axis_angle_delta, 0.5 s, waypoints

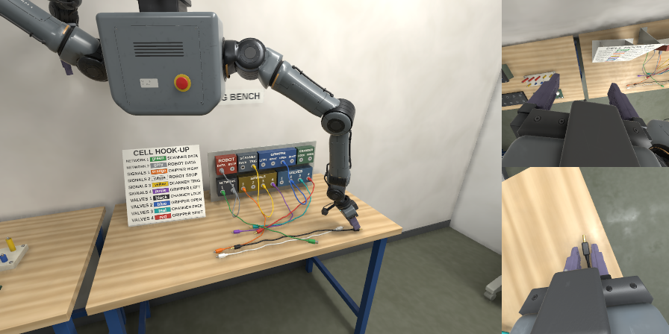R 136 -712 37, 6 -52 -85, -99 -13 1, 24. L 243 438 685, 10 -1 -99, 2 -100 2, 94. Base. Camera -850 -263 714, 93 2 -38, 2 -100 0

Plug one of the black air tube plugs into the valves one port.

right position: 0.0 0.0 -1.9; rotation: -0.88 -0.43 0.19 0.1
left position: 0.0 0.0 0.0
base: 0.0 0.0 0.0
